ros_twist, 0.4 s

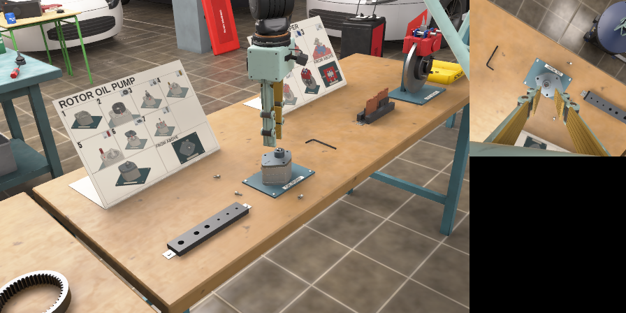R 790 -399 135, 1 0 -100, -40 92 0, 38. Base. Camera 60 378 644, 66 -58 -47, -68 -73 -6

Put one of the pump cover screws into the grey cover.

twist: {linear: {x: 0.140, y: 0.133, z: -0.078}, angular: {x: 0.00, y: 0.00, z: -0.04}}
gripper: {position: 0.028}
cmd_vel: {linear: {x: 0.000, y: 0.000}, angular: {z: 0.000}}
